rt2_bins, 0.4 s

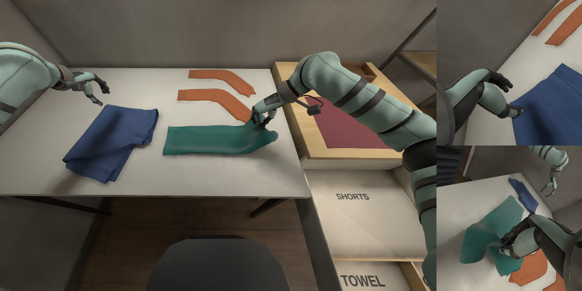R 537 -137 857, 0 0 -100, 0 100 0, 3, tips 11 24 105, 18 40 105, 4 40 106. L 633 406 893, 9 0 -100, -100 1 -9, 44, tips 13 -11 104, 18 -68 105, 3 -68 105. Base. Head 0 42. Camera 213 0 1233, 54 0 -84, 0 -100 0

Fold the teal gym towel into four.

0 128 142 143 125 127 128 255 128 128 128 128 128 128 128 128 128 128 128 128 128 128 128 116 128 128 128 128 128 128 128 128 128 128 128 128 128 128
